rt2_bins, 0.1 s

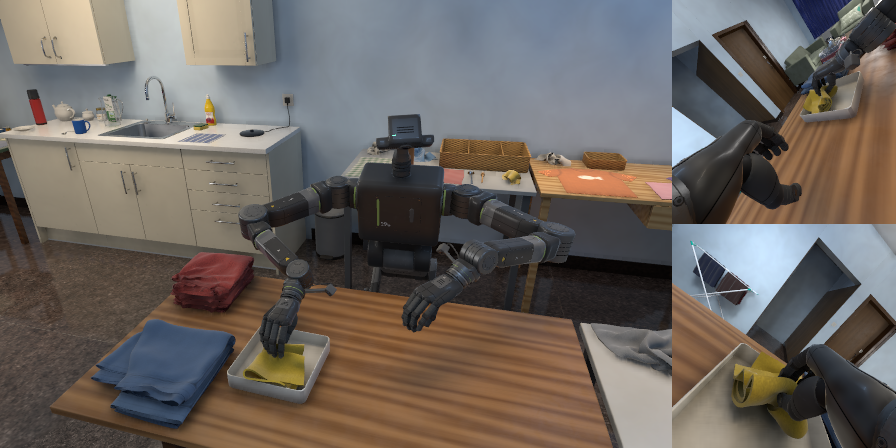R 680 -224 63, 51 -2 -86, 86 -5 51, 8, tips 9 38 123, 21 59 125, 4 62 126, -12 56 122, -28 55 109. L 598 113 152, 23 -25 -94, -63 70 -34, 51, tips 15 -14 125, 21 -79 126, 4 -80 126, -13 -80 122, -28 -82 110. Base. Camera 1516 150 843, -88 -23 -42, -25 97 -2

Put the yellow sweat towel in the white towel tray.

0 125 128 127 128 131 128 255 128 128 128 128 128 128 128 128 128 128 128 128 128 128 128 128 128 128 128 128 128 122 128 128 128 128 128 128 128 128 128 128 128 128 128 128 128 128 128 128
